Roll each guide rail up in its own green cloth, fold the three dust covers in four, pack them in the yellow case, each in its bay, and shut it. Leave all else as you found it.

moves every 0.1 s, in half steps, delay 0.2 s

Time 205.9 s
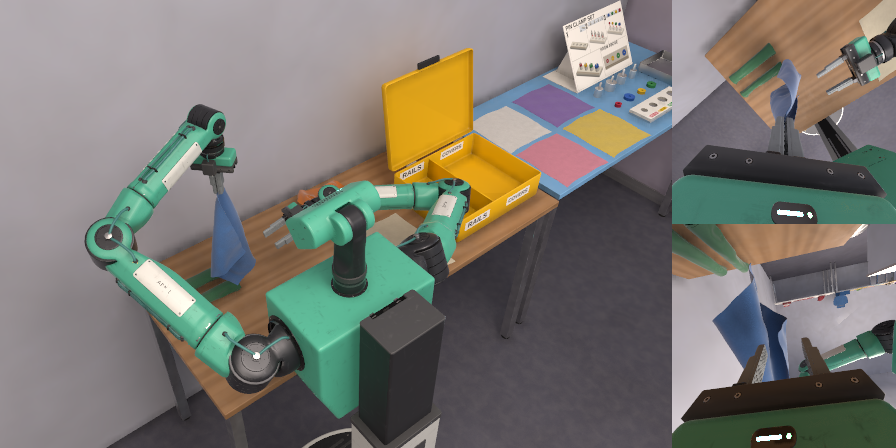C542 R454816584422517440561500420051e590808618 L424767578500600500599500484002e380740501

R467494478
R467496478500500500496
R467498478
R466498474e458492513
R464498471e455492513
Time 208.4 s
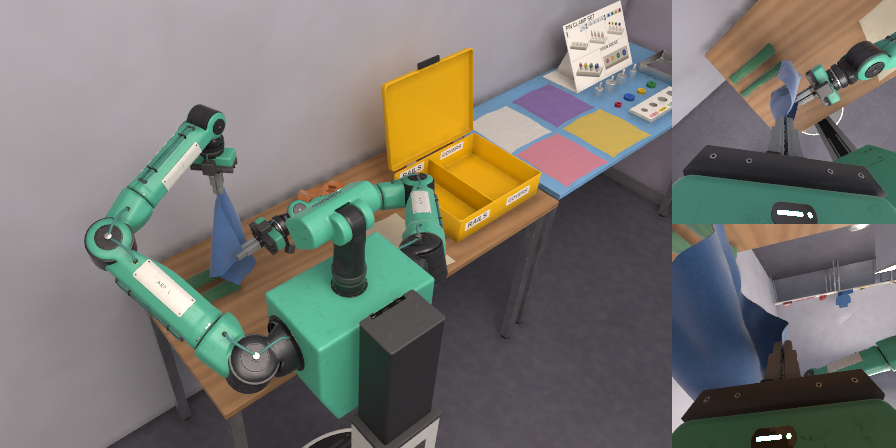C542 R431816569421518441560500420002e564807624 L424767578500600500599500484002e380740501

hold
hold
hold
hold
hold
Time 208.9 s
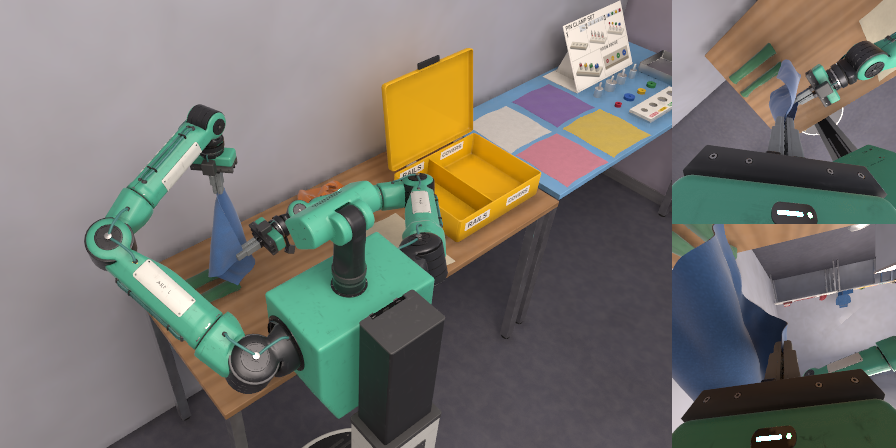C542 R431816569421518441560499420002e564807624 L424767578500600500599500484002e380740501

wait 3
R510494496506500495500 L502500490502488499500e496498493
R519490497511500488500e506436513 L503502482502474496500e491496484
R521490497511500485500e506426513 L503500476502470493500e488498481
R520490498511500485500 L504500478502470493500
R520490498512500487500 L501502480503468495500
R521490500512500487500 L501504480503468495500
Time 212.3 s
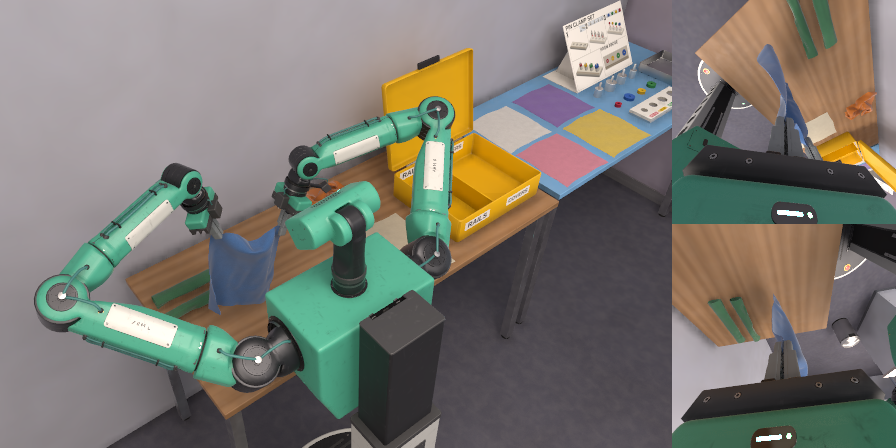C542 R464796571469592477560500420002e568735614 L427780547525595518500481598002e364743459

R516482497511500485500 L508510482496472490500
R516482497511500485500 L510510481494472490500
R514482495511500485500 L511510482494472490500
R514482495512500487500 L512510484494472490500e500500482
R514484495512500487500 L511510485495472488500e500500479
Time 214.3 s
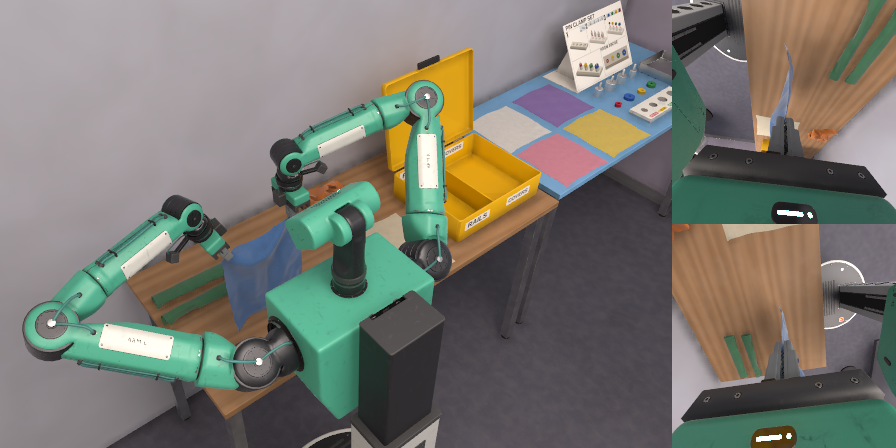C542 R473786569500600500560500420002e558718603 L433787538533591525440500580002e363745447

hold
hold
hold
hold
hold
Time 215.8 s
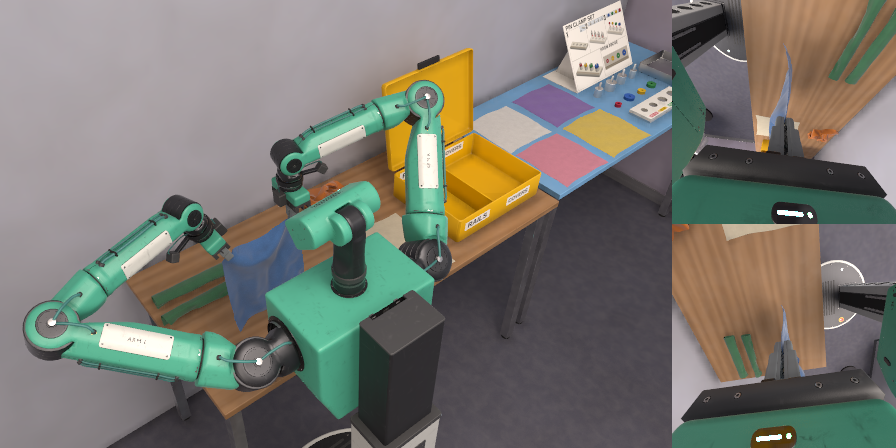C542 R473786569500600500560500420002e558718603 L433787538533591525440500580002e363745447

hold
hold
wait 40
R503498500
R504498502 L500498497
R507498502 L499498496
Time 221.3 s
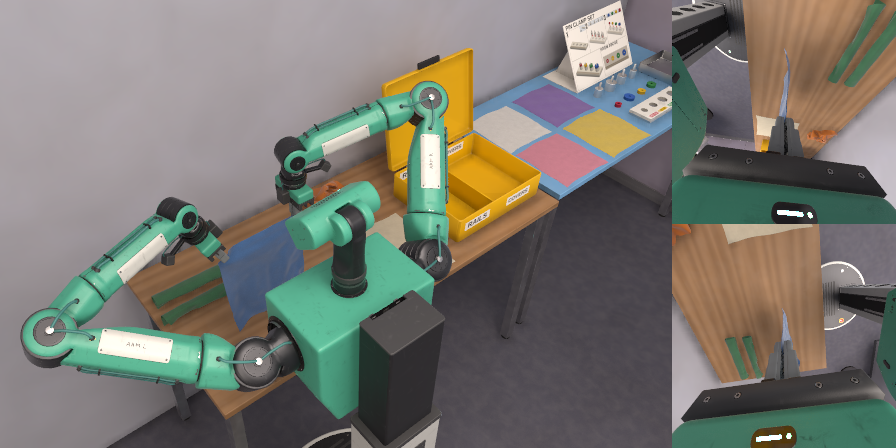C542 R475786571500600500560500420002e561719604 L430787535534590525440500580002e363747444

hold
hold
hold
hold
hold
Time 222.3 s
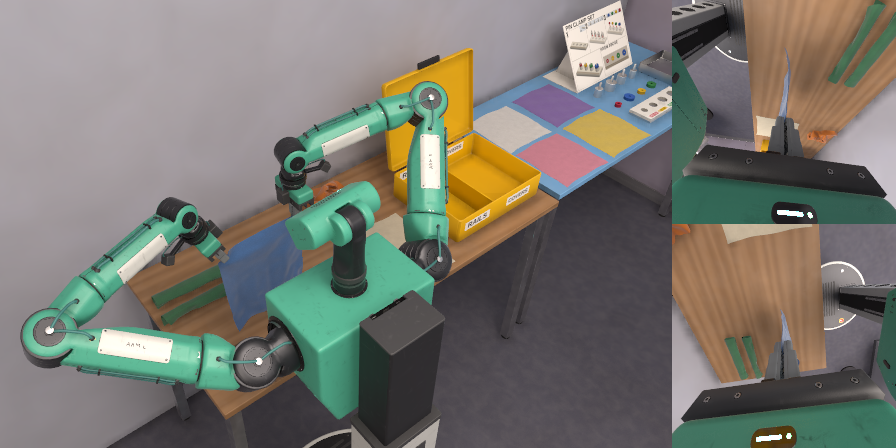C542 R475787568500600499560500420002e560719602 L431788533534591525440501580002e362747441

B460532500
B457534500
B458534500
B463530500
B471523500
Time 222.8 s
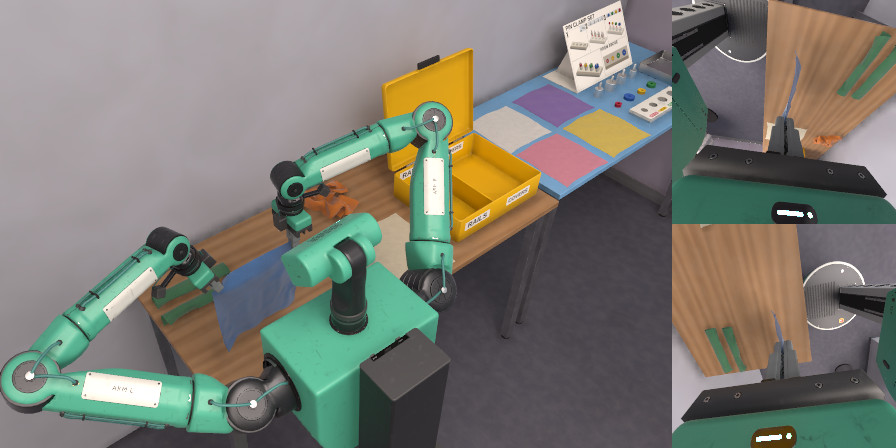C542 R474786540500600501560501420002e559719574 L430787505534590526440500580002e362747414

B483514500
hold
hold
hold
hold
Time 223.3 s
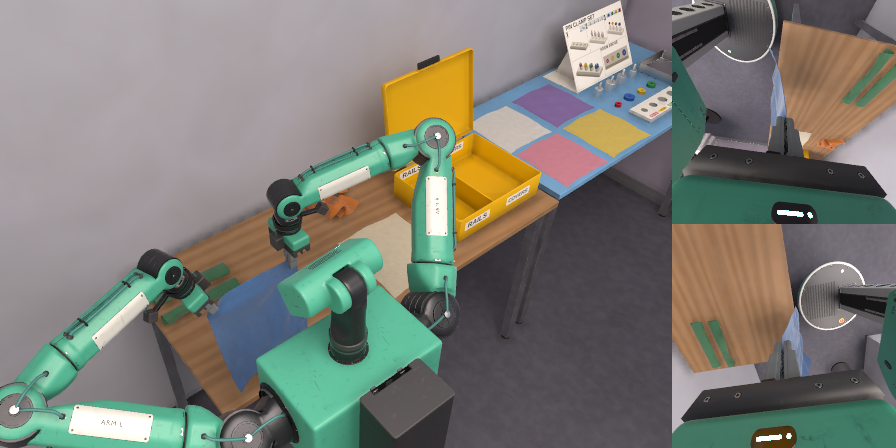C542 R473786530500600500560500420002e559719564 L429787495534591525440501580002e361747404

hold
hold
hold
hold
hold
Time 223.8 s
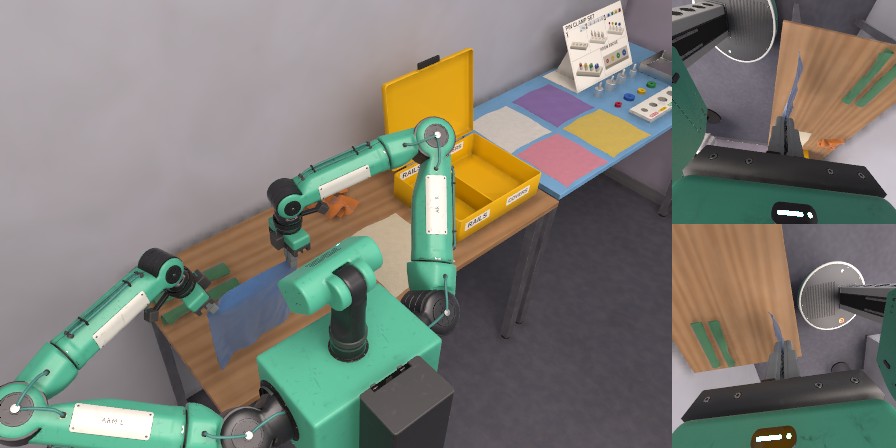C542 R474786530500600500560500420002e559719564 L429787495534590525439500580002e361747403

R504498499
R503498497
hold
hold
hold
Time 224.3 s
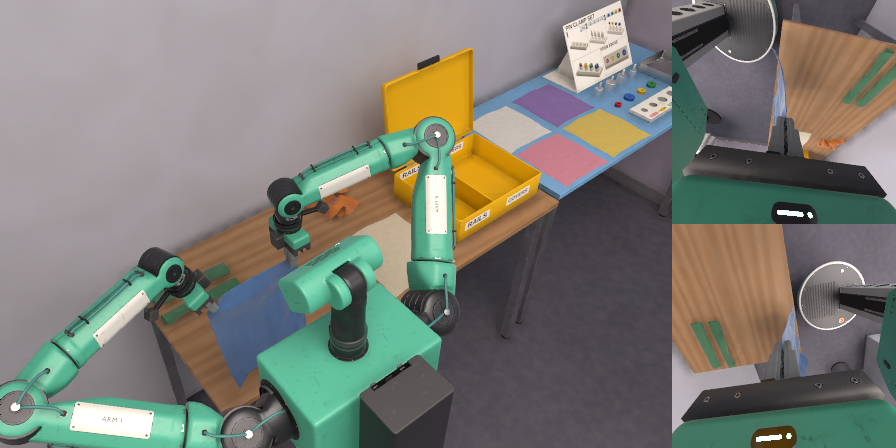C542 R474786530500600500560500420002e559719564 L429787495534591525440501580002e361747403

hold
hold
hold
hold
hold
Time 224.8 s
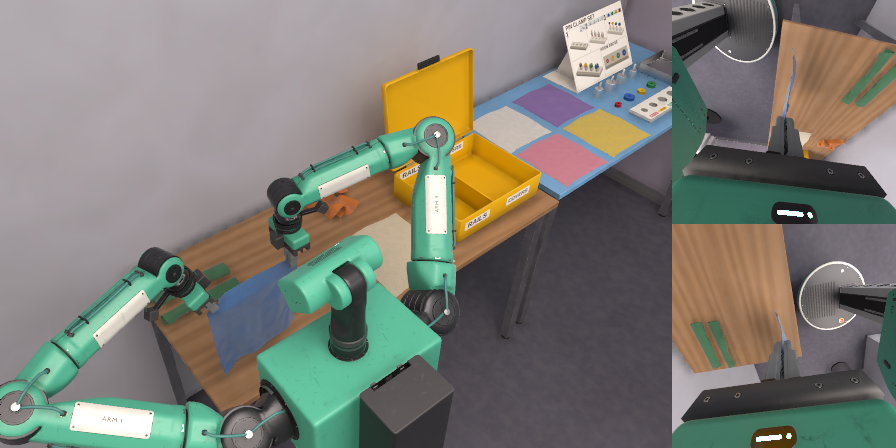C542 R473786530500600500560500420002e559719564 L429787495534591525440501580002e361747403

hold
hold
hold
hold
hold
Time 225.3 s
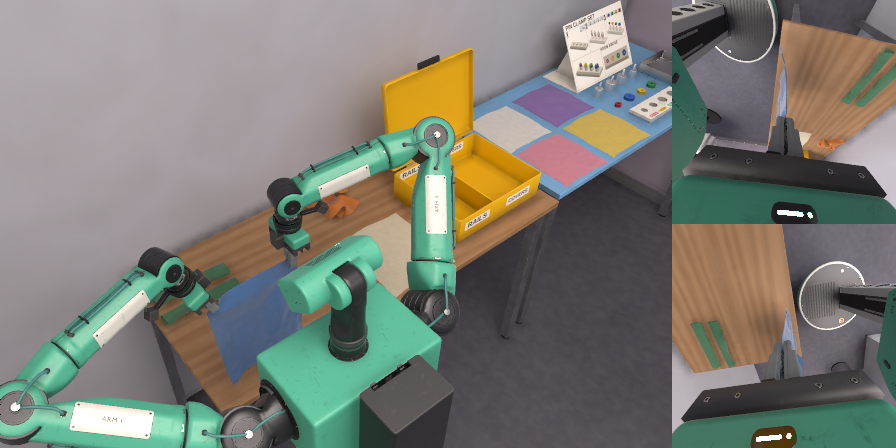C542 R473786530500600500560500420002e559719564 L429787495534591525440501580002e361747403

hold
hold
hold
hold
hold
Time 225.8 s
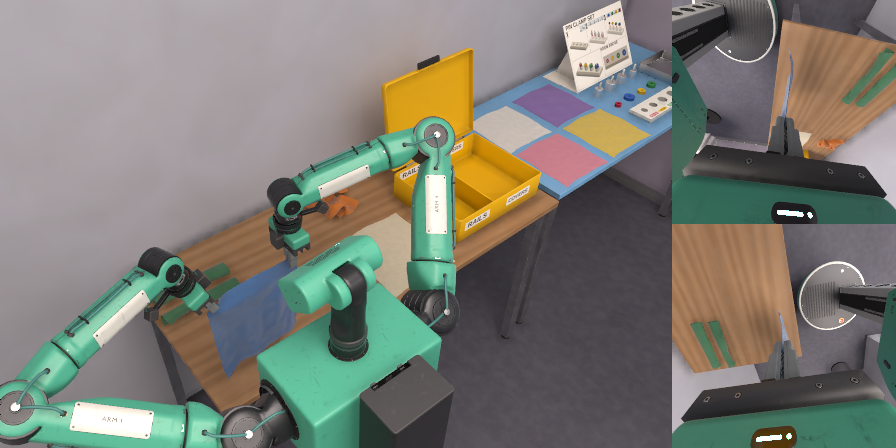C542 R473786530500600500560500420002e559719564 L429787495534591525440501580002e361747403

hold
hold
hold
hold
hold
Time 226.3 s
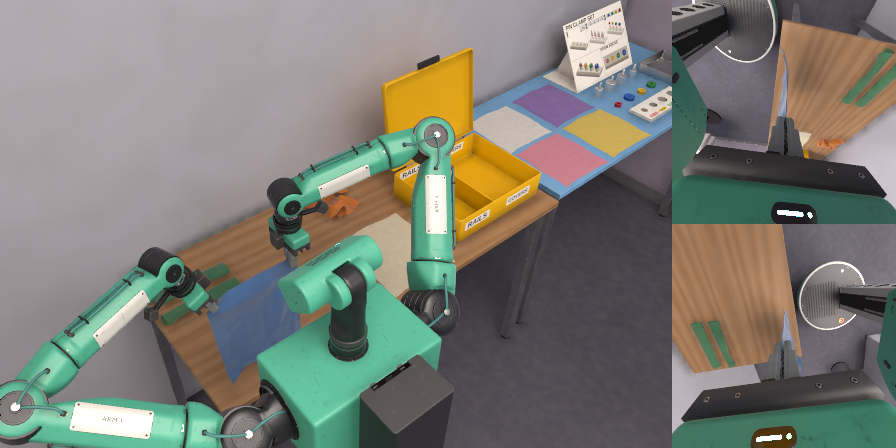C542 R473786530500600500560500420002e559719564 L429787495534591525440501580002e361747403

R520506483492500494500 L520506483492500494500
R536512465485500489500 L538512467485500489500
R541516461482500486500 L543516464481500487500
R541518464481500485500e502514511 L540518467481500487500
R535522467480500486500e499516511 L535522470482502486500
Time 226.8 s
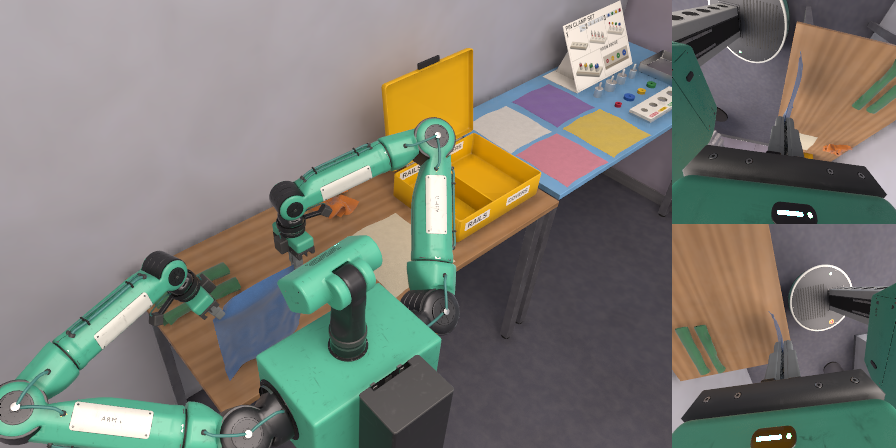C542 R479789524507599491559489420002e560721566 L435790490540590517440512579002e361748405

R529522469481500487500 L530522471482502486500
R524524476482500486500 L523524477482500486500e496510511
R520526483482500486500 L518526484484500488500
R512530489 L512530489491500492500
R506534495496500498500 L506534495496500498500
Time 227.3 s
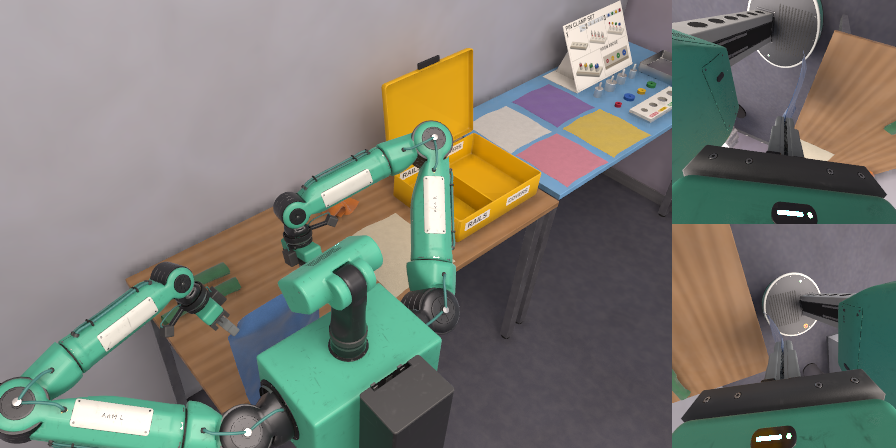C542 R486796517520595474557468424002e558727569 L442797483551586502443532576002e360751407

R503538495 L503538495
R505542496e485512508 L505542496
R503544497e485510508 L503544497
R503546497e484516509 L503548497
R505550496 L503550497
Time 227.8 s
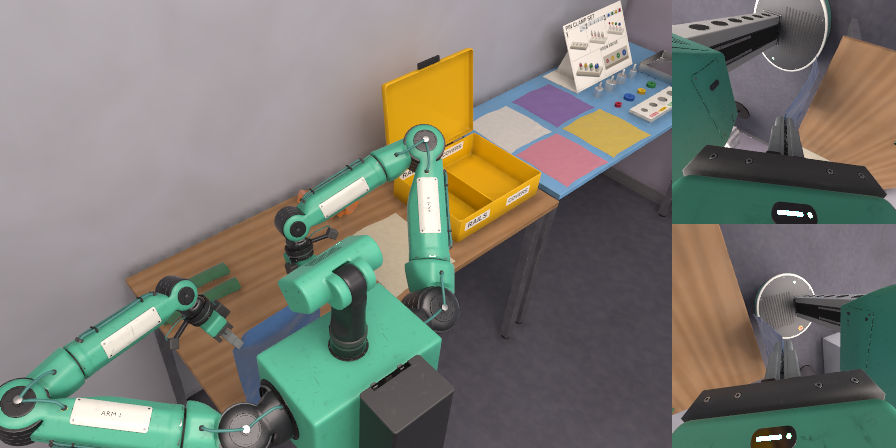C542 R487807517520594472556466425002e555731572 L443808482552585500444534575002e358756409

R503552497 L503552497e494516505
R502552499 L502552499
R503550497 L502552499
R503550497e480520510 L502550499
R502550499e478518509 L502548499
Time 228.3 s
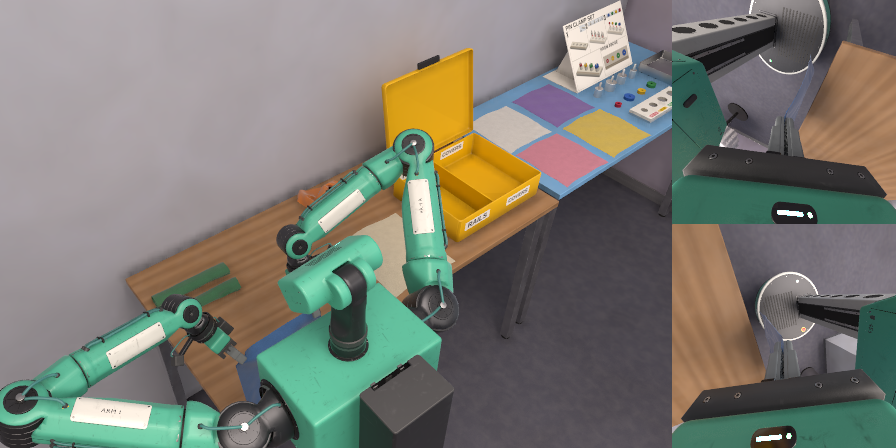C542 R487822516521594472556466425002e550737575 L443823482552585500444534575002e357761411

R503550500e478522509 L500550500
R501548502 L498550501
R498550504 L498550504
R495550507 L495550507e498520515
R495552510 L494552511e497520518
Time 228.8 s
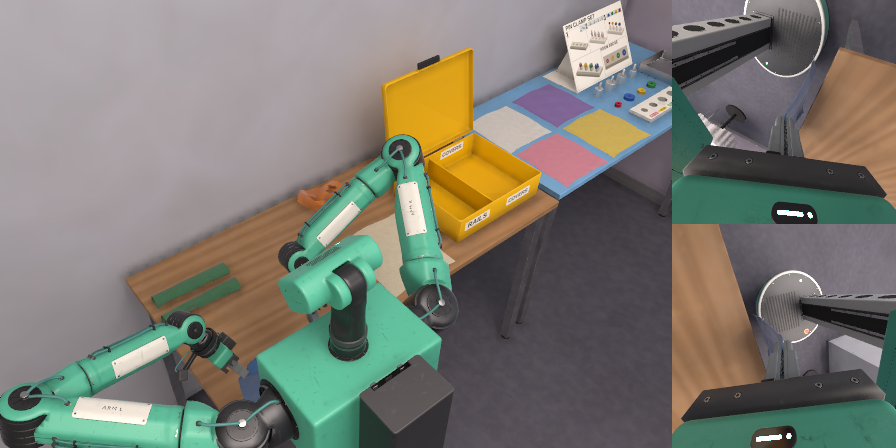C542 R487836517521594472556466425002e544743578 L443838482552585500444534575002e355768414

R494552511 L492552512e496524517
R492550512 L491548514e499524520
R491546514 L491546514e498524515
R489542515 L489542515e500520518
R488538516 L488538516e500518518
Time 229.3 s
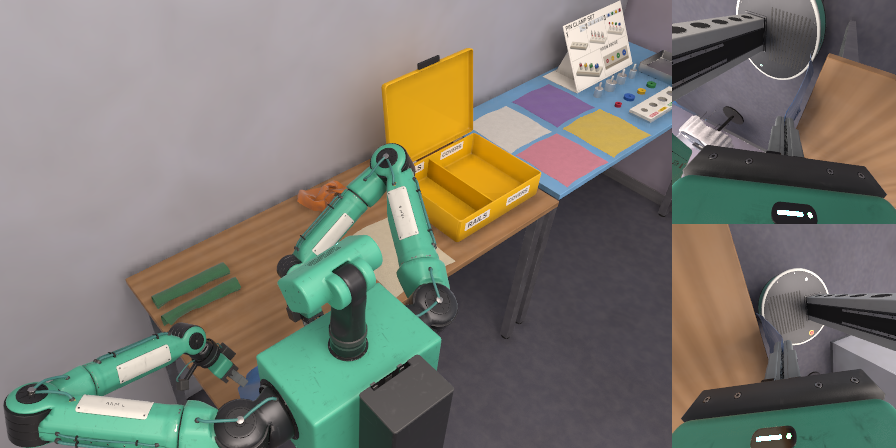C542 R484851520521594472556466425002e539752580 L440852486552585500444534575002e355774419

R487536519 L486534520e500516518
R483534523 L484534525
R478530530 L480532528
R477530534e494538508 L477530534
R474528537e502548511 L472526538
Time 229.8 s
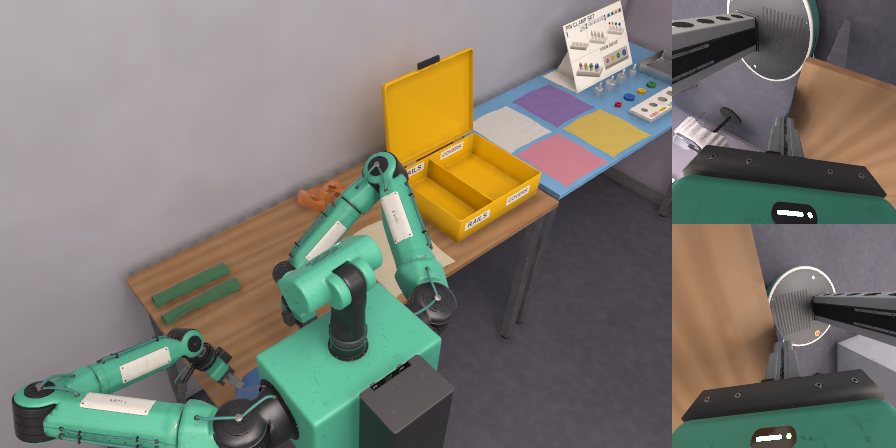C542 R479861527521594472556466425002e535759582 L435862492552585500444534575002e355779424

R472524538 L472524541
R471518539 L472518541
R471514539 L472512538
R471510539501500502500 L472506538503500500500e506506524
R472506538503498503500 L471506539504500502500
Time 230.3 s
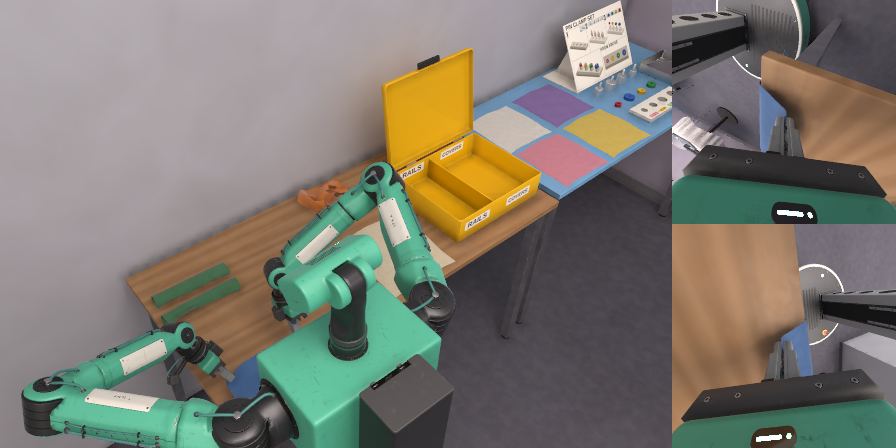C542 R470868539520594472556466425002e533768583 L426869505552585500444534575002e356784430

R472504538 L471504539
R472504538504500502500e480504496 L472504538503500503500
R473504539504502502500e483500496 L473504539504500505500
R472502541504500502500 L472502541
R471504539503500503500 L472502541503498503500
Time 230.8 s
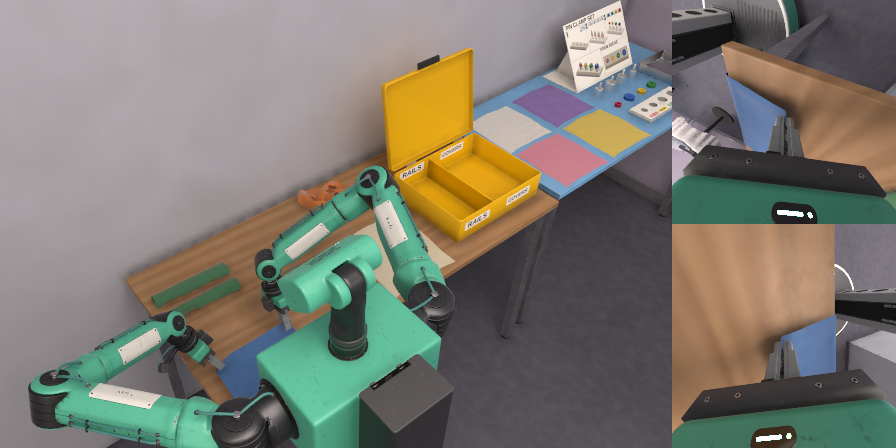C542 R463869549519595475557469424002e530770582 L419871515551586503443531576002e357785435

R469504541503500503500 L469502541e508508527
R470502542504500502500 L469502541504500502500e508502527
R469502541505500503500 L470502542505500503500e510508529
R469502541 L469500543e510514526
R469502543503500503500 L469500541503500503500e511512530
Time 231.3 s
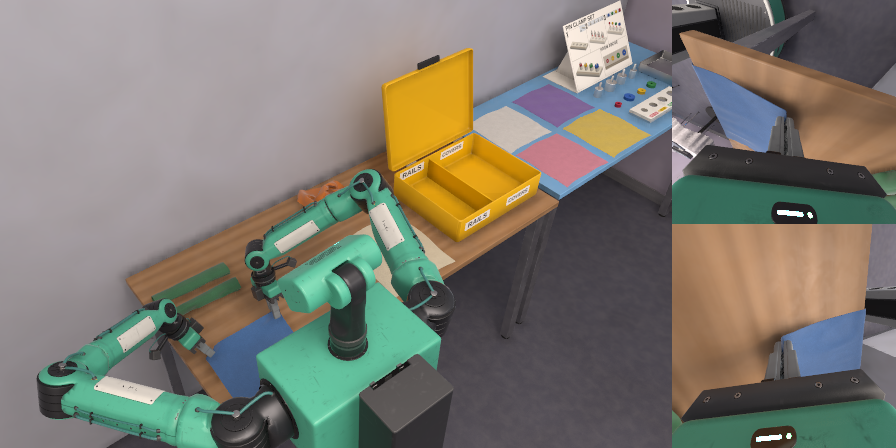C542 R454871561517596478558472423002e525772582 L410872527549587505442528577002e359786442

R469502543503500503500 L469502543503500503500e511508528
R467500545504500502500 L467500545503500503500e513512533
R467500545505500503500 L467498545504500505500e514510531
R468500542 L469500543e516512536
R467500545503500503500 L467500545504498502500e517512541
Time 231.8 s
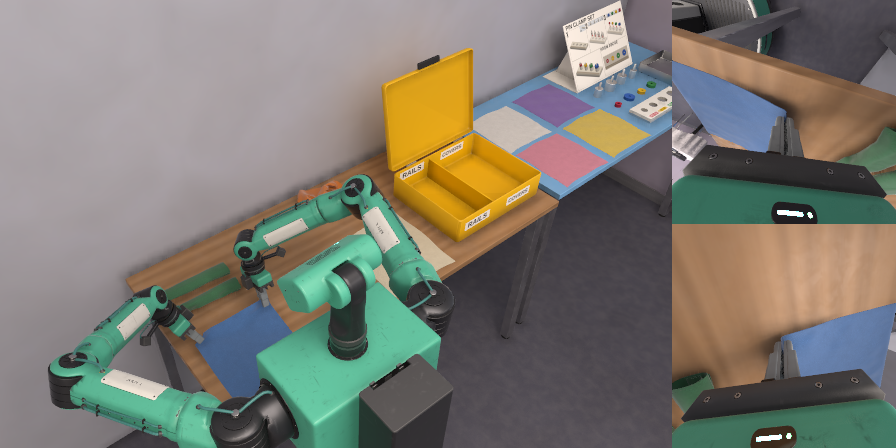C542 R444871573515597480558475422002e519776580 L400872539547588507442524578002e362789449

R466500546504500505500 L467500548504498502500
R464498547 L464498547504500505500
R469498543504500502500e461522483 L469498541
R481498524e472510487 L481498524
R495498507
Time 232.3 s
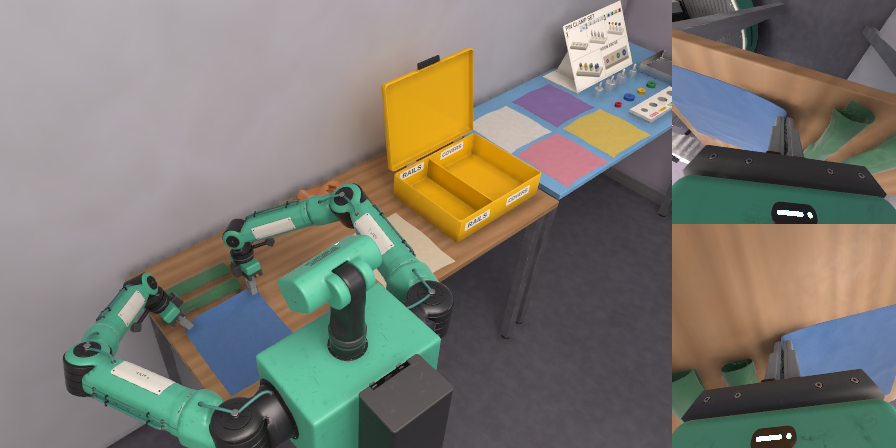C542 R435872587513598483558478422002e511781577 L391873552545589510442521578002e367792459

hold
hold
hold
R506484492507500505500 L505482493507500505500
R511468482512500511500 L511468485514500509500
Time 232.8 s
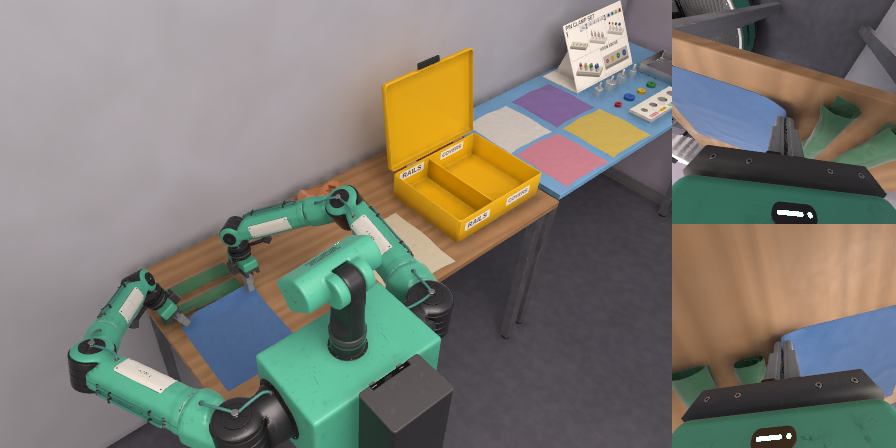C542 R434872588513598483559479422002e510781576 L390873553545589510441521578002e367792460

R514460480515500514500 L516460478516500512500
R517464480515500511500 L516464478515500511500
R517470480514500509500e522460504 L514468480514500509500e488470468
R514472480512500511500 L514472480514500509500e489470472
R516472478512500511500 L517472480514500509500
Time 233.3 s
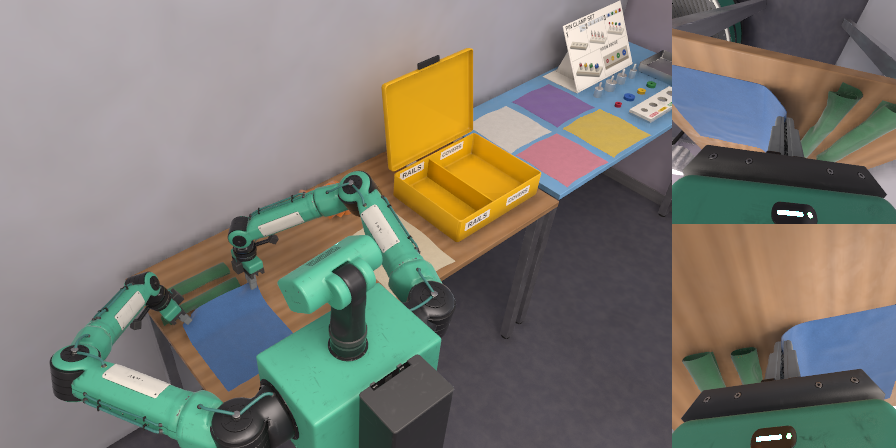C542 R437863583503600497560496420002e520769579 L393864548536591522440504580002e362783449

R519472476514500509500 L519472476514500509500
R519472476514500509500 L519472476514500509500
R520472477512500511500 L519472476514500509500
R519476476511500509500e527484503 L520476474511500509500
R520480474512500508500e527496506 L522480473511500509500
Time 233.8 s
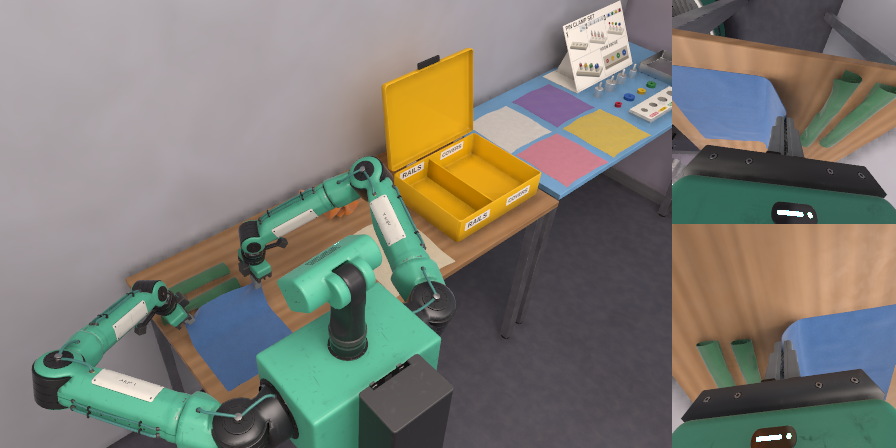C542 R442856576493599509559512420002e528758580 L397857542528590534440488579002e359776439

R522484473514500509500e522494504 L522484473512500511500
R523488472512500511500e516486500 L522490470514500509500
R525494468512498511500 L525494468514502509500
R526496463515500511500 L526498463515500511500e498488480
R528496462515500511500 L529498464513500512500e496494477
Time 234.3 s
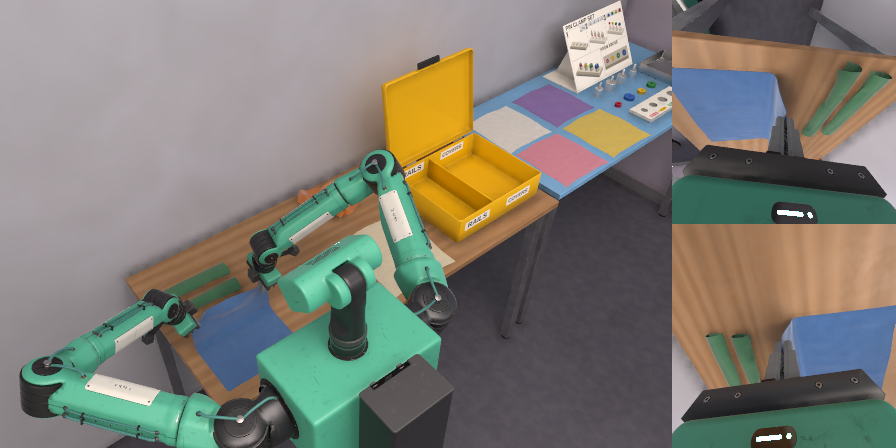C542 R447852569484596521558527423002e534754580 L403854535519587545442473577002e357771431

R531498462514500509500 L531498462513500512500e493510474
R529500464514500509500e509514508 L531500462514500509500e493518474
R528500465515500511500e513534512 L528502462514500509500e493522474
R526504466512500511500e508530509 L528504465512500511500
R525506468509500508500 L526506469509500508500
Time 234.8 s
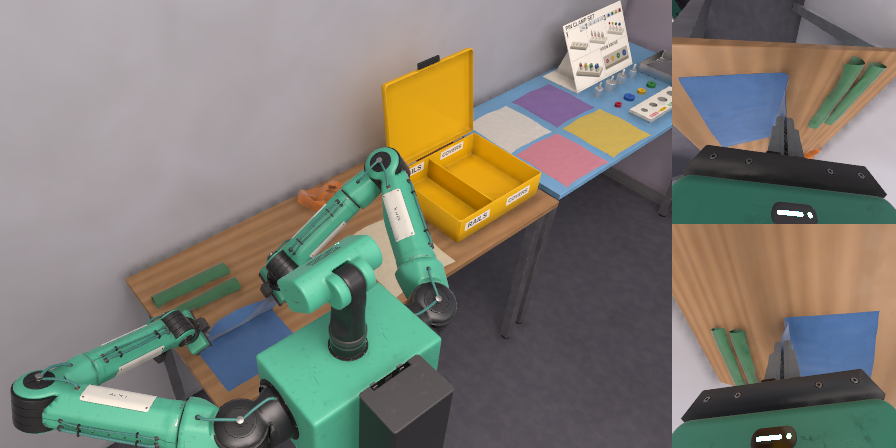C542 R456853558473590535554544428002e537755581 L411854523509581557446456572002e356773423

R523512466508500506500 L526512469508500506500
R525518468509500508500 L523518469511500506500
R525520470509500508500 L522522470511500506500
R523522472508500506500 L522524470509500508500
R522524473509500508500 L523524472509500508500
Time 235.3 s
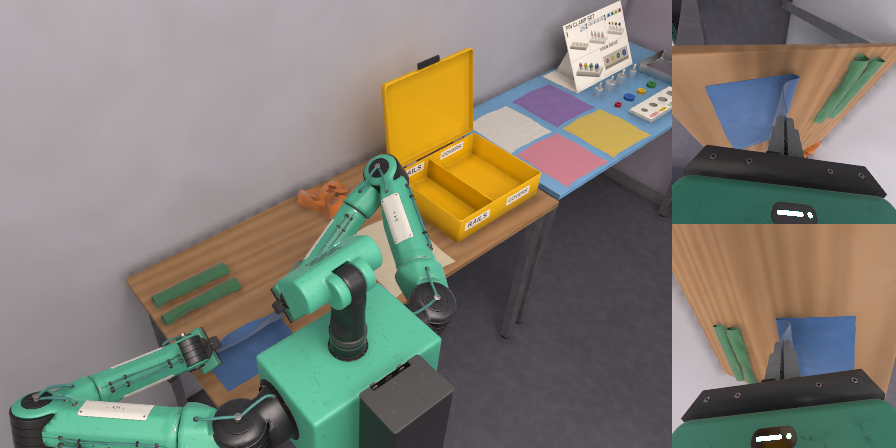C542 R462857549468584543550554432002e535761582 L418859515504576565449446567002e355783418

R520524472509500508500 L522524473508500506500
R520524472508500506500 L522524473508500506500
R520526474507500505500e483546502 L522524473507500505500
R520526474505500503500e497564505 L521526476505500503500
R520528474505500503500e493558504 L520530477504500505500
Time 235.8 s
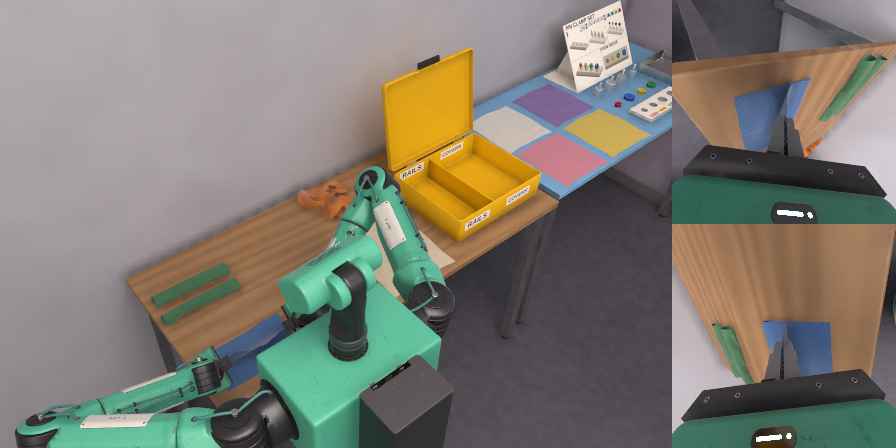C542 R467864543463579548548561436002e530773583 L423865509501572570452439563002e355795414

R520530477504500505500e485548498 L518532478504500505500
R516530478504500505500e496556498 L516530478505500503500
R509516486e503538500 L509516486
hold
R503498500
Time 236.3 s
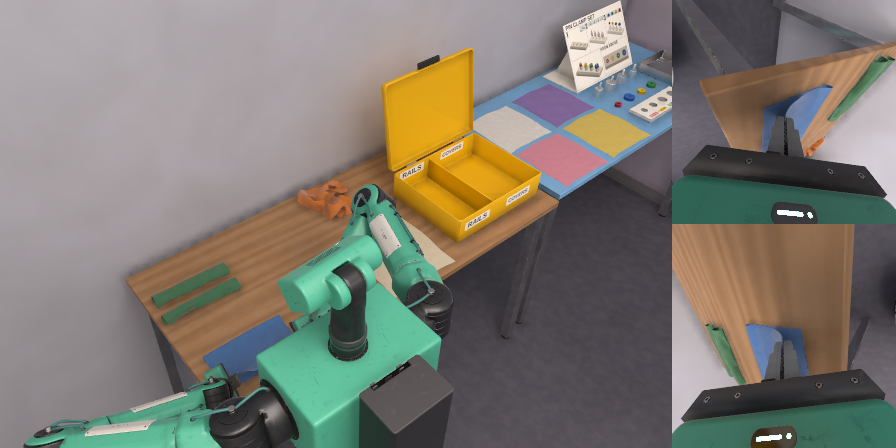C542 R471871537461577551546564438002e528787583 L427872503499569573454435561002e357804413

hold
hold
R500504503e507512499 L500504500
R498510504e515522502 L498508501498500501500
R498508504502500499500e514526501 L500508503
R500504503502500499510e511520501 L500506503498500501510
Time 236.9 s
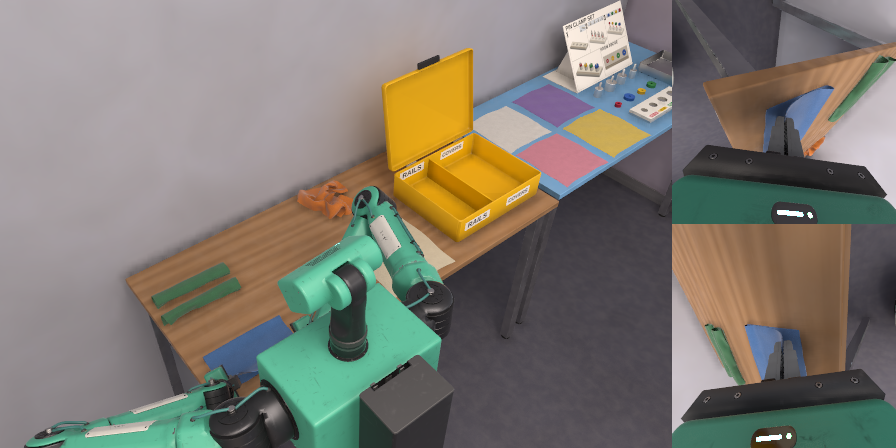C542 R470872538461577551546564439002e530789583 L426873503499569572454435561002e357804413

R503502500499500498506e513510502 L502502499496500498505
R502500499495500497500e511496504 L503498497493500495500
R503498497493500495500 L504496499493500495506
R503496497492500494511 L504496499493500495513
R506496495489500491500 L506496495491502492500
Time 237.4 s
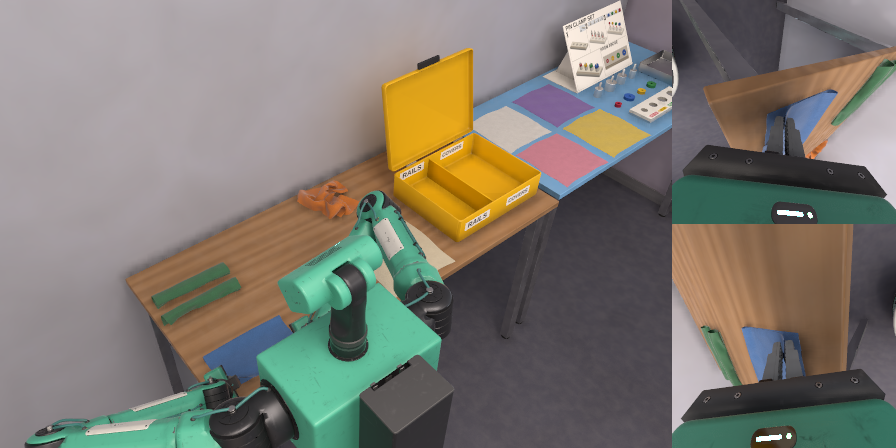C542 R470873538463579550547562437006e532791584 L426874504500572569453439563004e356802414

R508496493486500491514 L508496491488502489507e494468508
R508492491486500491500 L508494491485500489500e495468512
R509490489486500491504 L509492489485500489504e498474510
R512490487485500489500 L511488488485500489500
R511488485484500488503 L511486485485500489503
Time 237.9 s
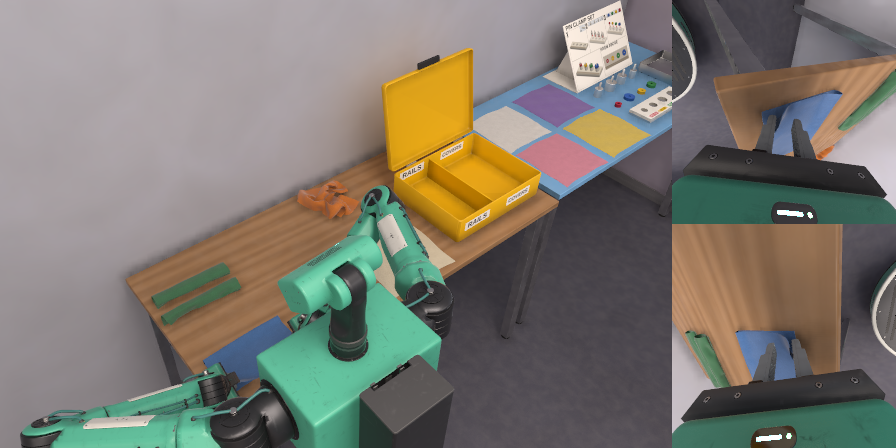C542 R472872537470587540552550431028e536787585 L428873502507579561448451570028e355795416

R511486485484500488500 L514484485484500488500
R512484484485500489503 L514484485484500488503
R515482484485500489500 L514482482485500489500
R515482484485500489500 L514482482485500489500
R509488489491500492500 L509488489
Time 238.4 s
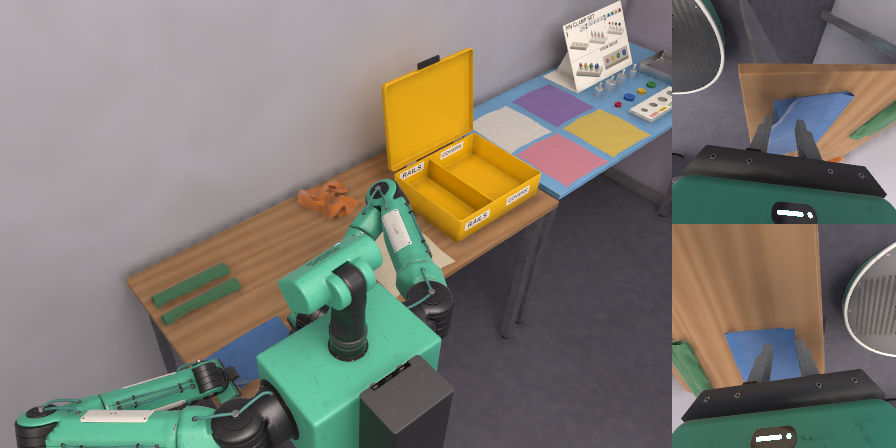C542 R475868533480594526557533425034e539782585 L431870498516586549443468576034e355787417

hold
R502498499
hold
R500496500500502500500 L499494498497500500500
R493480501496508498500 L482478497491498502500
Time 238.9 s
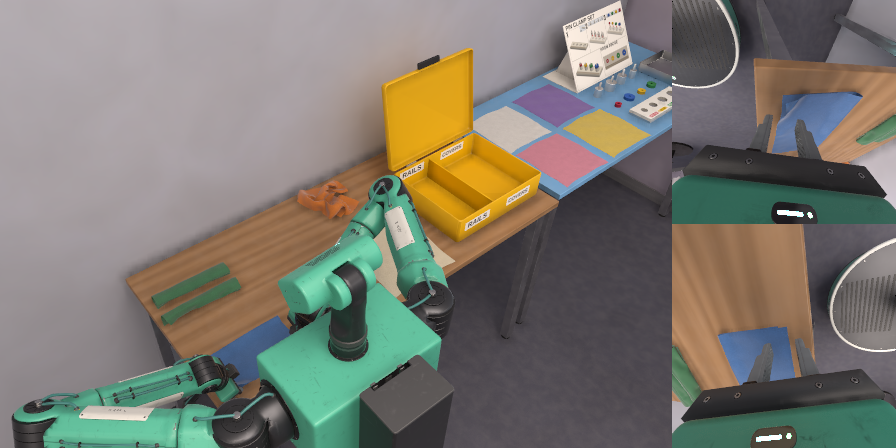C542 R476866531485597521558526423034e540780585 L432868496520587544442474577034e355785417

R486462505492512497500e503468500 L463460495486498505503
R483454505489516496500 L455452494483498505500
R480454504489518496500 L455452494483498505500
R479460503489516496500 L458456495481498506500
R479466503490516495500 L459460493481498506503
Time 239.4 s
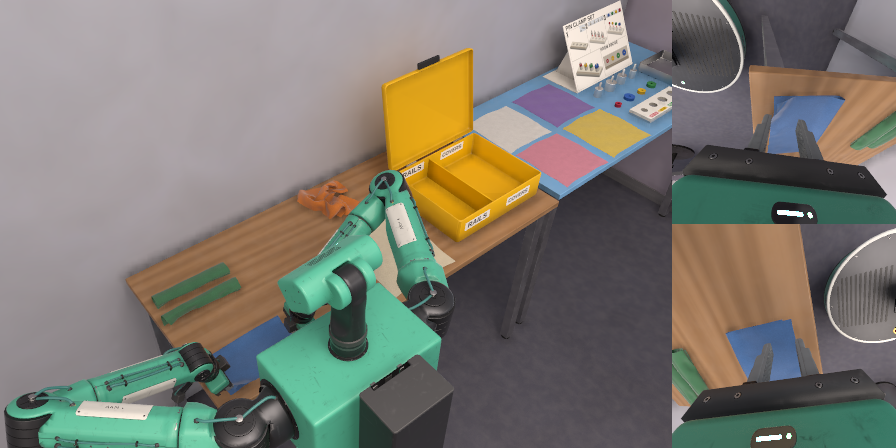C542 R472858532489598516550519416034e540774585 L424859495517592534441481579037e355772414

R479474500490516495500 L461464495481496506500e505460496
R479482497489518496500 L462470493484496506500e507466502
R477492499493522498500 L465474494488498505500
R476498497497528500500 L466476495493500504500
R472500495497530500500 L466478495494500502500
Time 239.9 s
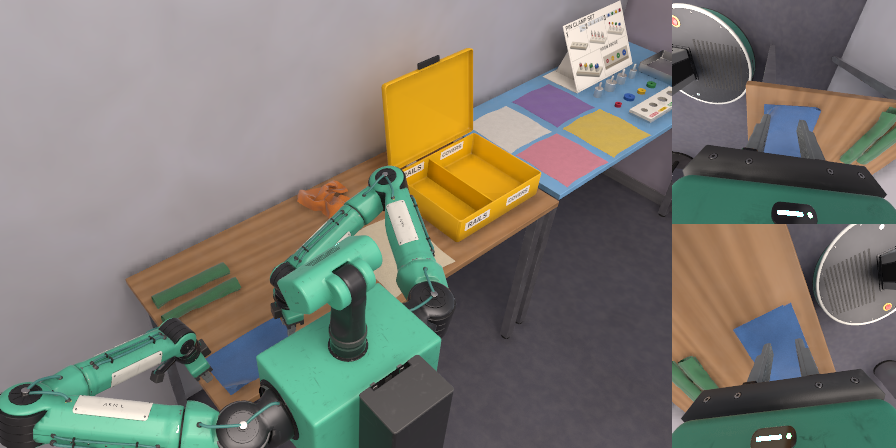C542 R466851532495600507535509407034e537772584 L412850494511597519440491580040e356763411

R472500495497530500500 L466480495495500504503
R473500494498530501500 L466482495495500504500
R473498494498530501497e468500491 L468480497495500504500
R471498494498530501500 L468480497495500504500
R468500491498530501500 L469482495495500504500
